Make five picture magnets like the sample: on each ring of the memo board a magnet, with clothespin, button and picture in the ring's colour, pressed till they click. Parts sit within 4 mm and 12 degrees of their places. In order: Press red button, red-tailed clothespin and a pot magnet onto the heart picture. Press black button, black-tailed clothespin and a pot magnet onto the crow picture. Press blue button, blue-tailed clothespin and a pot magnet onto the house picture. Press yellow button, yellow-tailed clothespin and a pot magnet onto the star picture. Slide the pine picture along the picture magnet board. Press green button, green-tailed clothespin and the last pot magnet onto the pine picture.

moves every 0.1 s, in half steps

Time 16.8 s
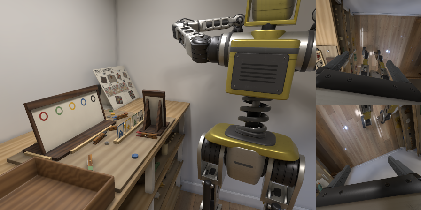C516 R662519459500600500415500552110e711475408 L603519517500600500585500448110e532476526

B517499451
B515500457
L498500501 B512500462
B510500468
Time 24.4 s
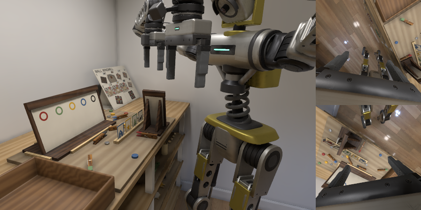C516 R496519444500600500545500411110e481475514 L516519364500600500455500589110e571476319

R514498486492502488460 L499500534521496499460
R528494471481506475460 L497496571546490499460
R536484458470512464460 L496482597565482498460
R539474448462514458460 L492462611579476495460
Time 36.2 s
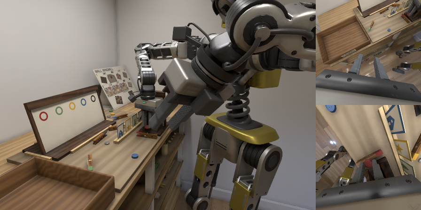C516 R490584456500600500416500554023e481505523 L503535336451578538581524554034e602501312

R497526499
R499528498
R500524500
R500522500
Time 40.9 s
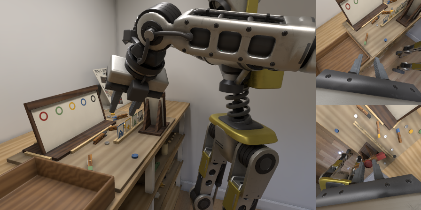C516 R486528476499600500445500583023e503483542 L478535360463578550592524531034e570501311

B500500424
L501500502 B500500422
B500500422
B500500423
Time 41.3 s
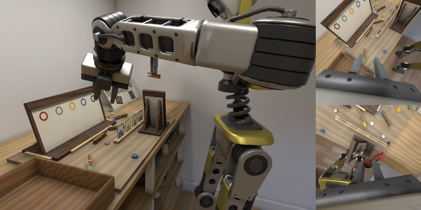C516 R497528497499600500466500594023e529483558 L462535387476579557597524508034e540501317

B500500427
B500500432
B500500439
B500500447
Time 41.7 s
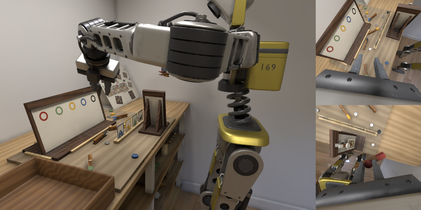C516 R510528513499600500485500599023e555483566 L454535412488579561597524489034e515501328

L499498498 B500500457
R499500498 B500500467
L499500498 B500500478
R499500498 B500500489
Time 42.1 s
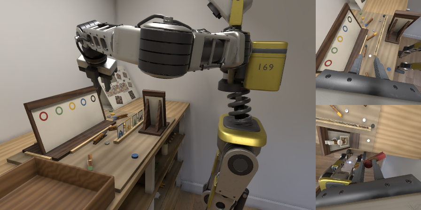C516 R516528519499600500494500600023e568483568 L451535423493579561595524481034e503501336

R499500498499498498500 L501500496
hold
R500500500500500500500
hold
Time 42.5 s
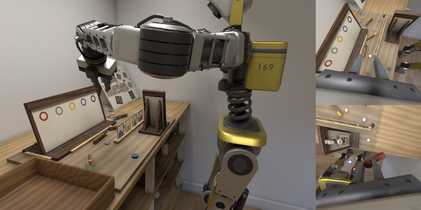C516 R516528519500600500493500600023e568483568 L451535423493578562595524481034e503501336

hold
hold
R494514500500504500500
R486532503500508500500
R482562502500508500500
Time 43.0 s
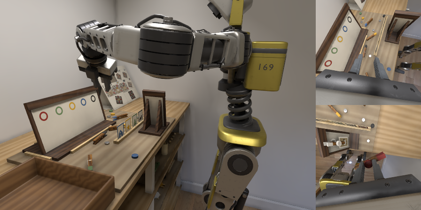C516 R515532519500600500496500600023e567484568 L451535423493578562595524481034e503501336

R480588503500506500500
R480600503500504500500
R480602503501504502500e485532501
R480602503501504502500e482530498
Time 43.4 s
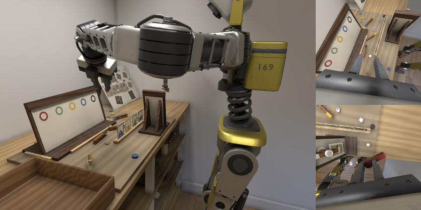C516 R511549519501600500500500600023e563492568 L451535423493579562595524481034e503501336

R480600503500506500500
R482600504500506500500
R484598503501506502500
R488584502
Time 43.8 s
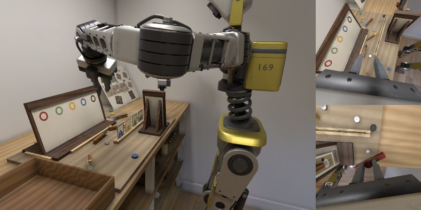C516 R507574520500600500504500600023e558500567 L451535423493579562595524481034e503501336

R492564501500504500500
R496534499
R500510500
hold
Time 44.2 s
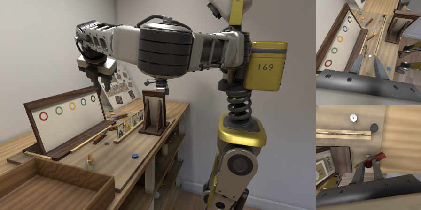C516 R506583520500600500506500600023e556504566 L451535423493579562595524480034e503501336

hold
hold
hold
R500498500
hold
R500498500
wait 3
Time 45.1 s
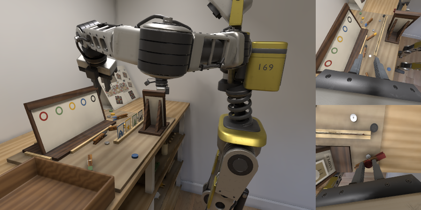C516 R506582520500600500506500600023e556504566 L451535423493578562595524480034e503501336

R500514500
R498526501498500501500
R498530501
R498524501e495504498
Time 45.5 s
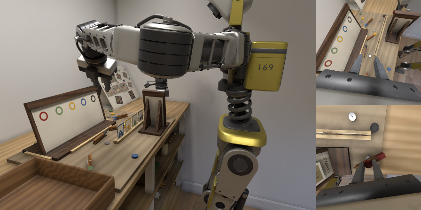C516 R505587520500600499506501600023e556506565 L451535423493579562595524480034e503501336

R500522500501500502500
R500520500
R502522499
R500530500
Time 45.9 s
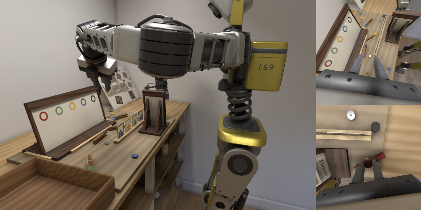C516 R505590520499600500506500600023e555507565 L452535423493578562595524481034e503501336

hold
R503522501
R503488501
R503452501
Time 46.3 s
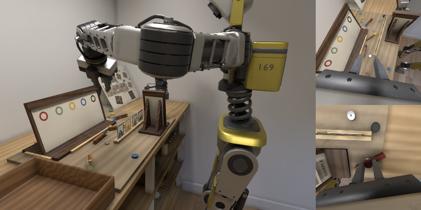C516 R505590520499600500506500600023e556507565 L452535422493578562595524481034e503501336

R500450500
R502476499
R500496500
hold
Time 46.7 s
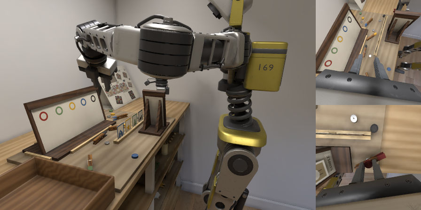C516 R505583520499600500506500600023e557504566 L451535423493578562595524481034e503501336

hold
R498482501503492509500 L509490518495502498500
R494466500508484523500 L517482541489502493500
R488458502514478533500 L524486568487504494500
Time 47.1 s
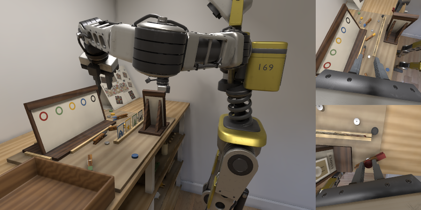C516 R505579520491600502500498600023e559503567 L453533427495581559595521479034e500500339

R483460500517472536500 L530498585489504493500
R480464497520470539500 L533506594490502495500
R478470497522470539500e515492505 L532508597492502496500e450490569
R475476496524472538500 L532508597492502496500e453486576
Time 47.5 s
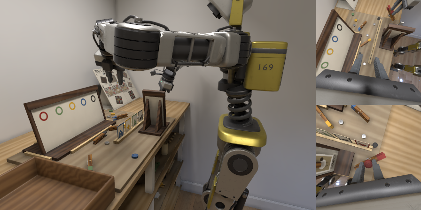C516 R501571520462592512482480596023e564501569 L460533446500585552596515475034e488499353

R473482495526474537500 L531510595492502496500e457488581
R472486493530474538500 L533512594492502496500e462494584
R471486491532476537500 L533512594495502498500e467492588
R473488490532478537500 L533516594494502496500e473492592
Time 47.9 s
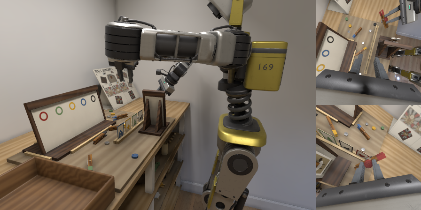C516 R495568519436574521474454585023e562503568 L467536467503588547596511473034e480496371

R474490492534480537500 L531514595494502496500
R478492493536482536500 L532514597495502498500
R480492492538484535500 L533516594495502498500
R482492491540484535500 L533518594492502496500
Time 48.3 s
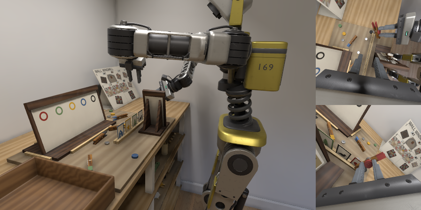C516 R490566517416548527479427565023e556510565 L474539488506590543595507471034e477496393

R485494493542486534500e485550482 L531518595492502496500e508496606
R487498494542490534500e498566482 L533522594492502496500e518498606
R492498494540494535500e504566482 L531524589492502494500e526504603
R495500498535496528500e507554483 L527528571490502495500
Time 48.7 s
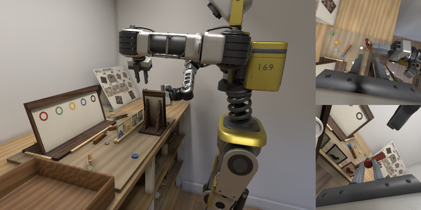C516 R488565516406516530496408538023e555522561 L481544508510592537595501469034e481496416

R497502497527498522500e511544488 L520534550490502495500
R499502498515498512500 L514540533
R500500500506498504500 L507544521
L504538511500500500500
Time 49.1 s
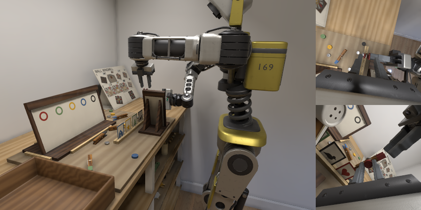C516 R487566515405503530505403525023e556528559 L485552516513594532595498468034e485500427

R500500500 L503526508
L502514506
hold
hold
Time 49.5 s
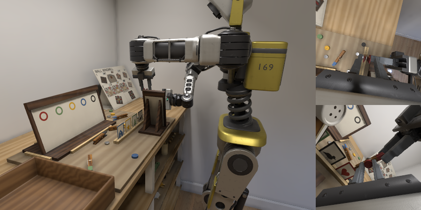C516 R487566515405503530505403525023e556528559 L485556518513594532595498468034e486502429

hold
L500498500500500500475
hold
hold
hold
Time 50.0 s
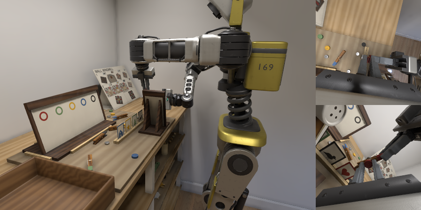C516 R487566515405503530505403525023e556528559 L485556518513594532595498468010e486502429

R500502500 L502504499
R502506499 L504508499
R502512499501500502500 L504512499500500500500
R500514500 L502516499
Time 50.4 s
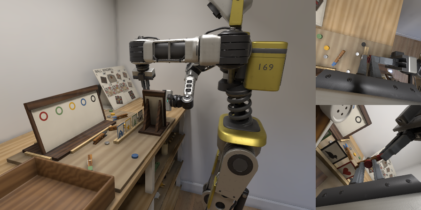C516 R488567515405502530506403525023e556529559 L486557517513594532595498468010e486503428

R500520500 L500522500
R499526498 L500528500500500500500
R499526498 L500528500
R498524501 L500526500
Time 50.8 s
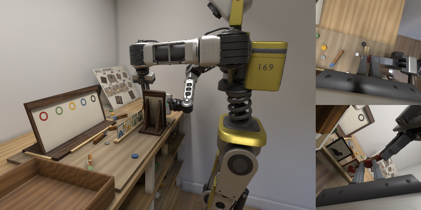C516 R488573515405502530506403525023e556532557 L485563517512594532595498468010e486506428

R498518501 L498520501
R500512500 L500514500
R500506500
L500504500
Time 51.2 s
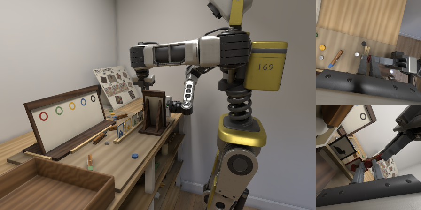C516 R487575515405502530506403525023e555533556 L485565517512594532595498468010e487507428

hold
hold
hold
L500500500500500500524
hold
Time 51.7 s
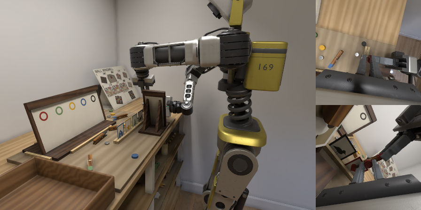C516 R487575515405502530506403525023e555533556 L485565517512594532595499468028e487507429

hold
hold
R500496500 L499488498
R500490500 L497466492
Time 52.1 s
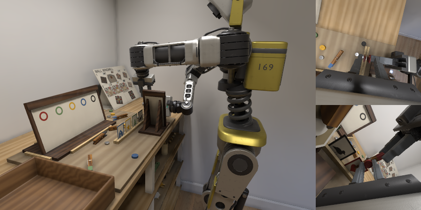C516 R487575515405502530506403525023e555533556 L485564517513594532595498468034e486507428

R500478500 L493440487e489460487
R499464498 L490418484
R498454501500502500500e498474511 L489420476503500501500
R497448503499506498500 L486442467508498504500
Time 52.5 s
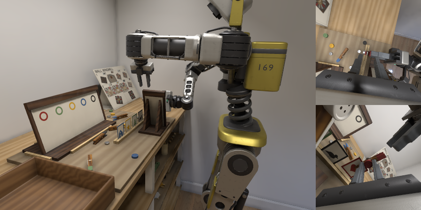C516 R487568515405502530506403525023e556530558 L484549514512594533595499468034e484498424

R488440508499510498500 L479466448510496505500
R478428516497516497500 L473476425510496505500
R468422524497518497500 L469478411510498505500
R459424529497516497500 L467482406510498503500
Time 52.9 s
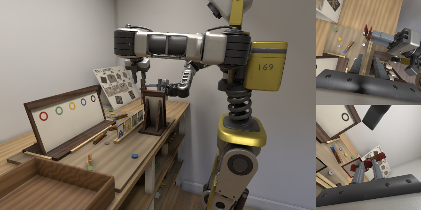C516 R482551519409506541506404527023e554523560 L477542496507591541596506471034e478496405

R453430534497516497500 L469486405508498504500e492502394
R449434535497518497500 L469488407506500504500e501498400
R447436536496518495500 L467488408505500502500e509500399
R443438537496520495500 L467488406507498502500e516502401
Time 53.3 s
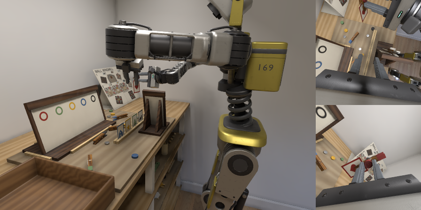C516 R471537527416510553506404529023e551516561 L470540476504589546596510473034e478497382

R451450534496520495500 L469488405507498502500
R466470525496522495500 L469488405505498502500
R481488517497518497500 L469490407506498504500
L467492408506498504500
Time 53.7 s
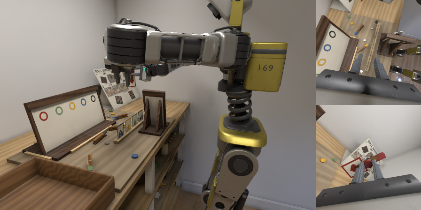C516 R464531532424514564508405530023e544513558 L463537455501586551596514475034e484498362

L467492406506498504500
L469492405507498502500e546502426
L469492405508498504500e550500431
L467492406508498506500e553502439
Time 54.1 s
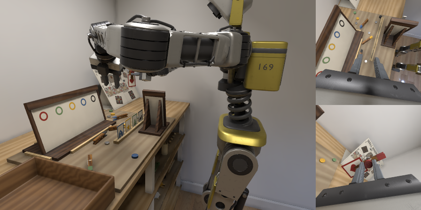C516 R464531532424514563508405530023e544512557 L456535435497583556596518477034e494499345

L471496417510498505500
L475500435513496506500
L483504459510496505500
L492500484
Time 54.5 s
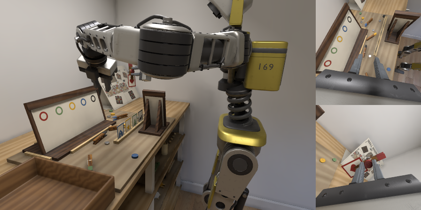C516 R464531532424514563508405530023e544512557 L452535423493578562595523481034e503501336

hold
hold
hold
hold
B500500503
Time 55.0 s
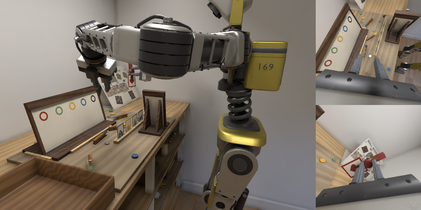C516 R464531532424514563508405530023e544512557 L451535422493578562595523481034e503501336

B500500510
B500500522
R499500498 L501500497 B500500534
R499500496 L501500496 B500500544
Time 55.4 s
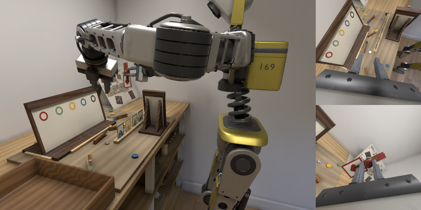C516 R457532523419514557505405531023e537512555 L453535412488578561597523488034e510501331

B500500553
B500500561
R499498498 B500500568
B500500573
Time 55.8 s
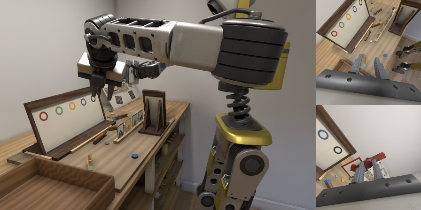C516 R444531498410514541500405531023e517512545 L461535388477578558597523507034e531501320

L501500497 B500500577
R500500500 B500500578
B500500578
B500500576
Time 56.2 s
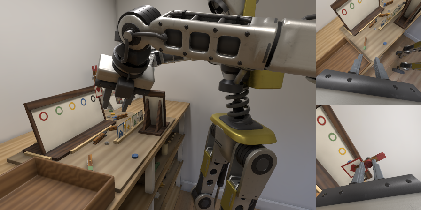C516 R435531468403514522493405530023e495512527 L475535365465578552593523527034e561501312

B500500572
B500500567
B500500560
R501500502 L499500503 B500500551
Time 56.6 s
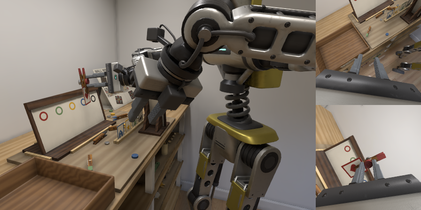C516 R433531438401514502487405528023e479512508 L492535344456578544586523545034e588501310

B500500541
B500500531
R499500503 L498500501 B500500520
B500500509
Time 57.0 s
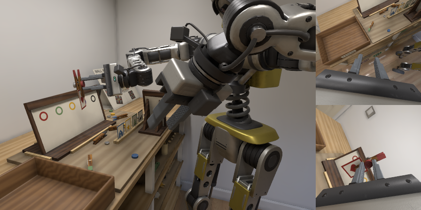C516 R434531423401514491484405527023e473512497 L503535336451578539581523554034e600501311

R499500503 L498500501
L499500503
hold
L500500500
hold
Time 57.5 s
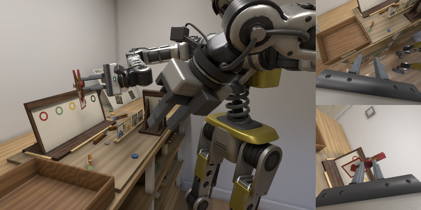C516 R434531423401514491484405527023e473512497 L502535336451578539581523554034e601501311

hold
R490500497501510496500
R476504493500520494500
R459530487500524494500
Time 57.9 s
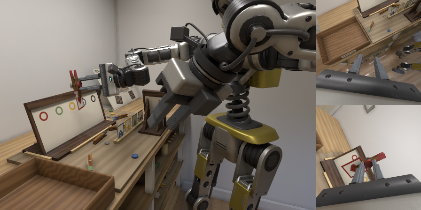C516 R430532422401517501484405528023e472513493 L502535336451578539581523554034e601501311

R447560483502522493500
R445574481502520493500
R443574482500518494500
R443574484500518494500
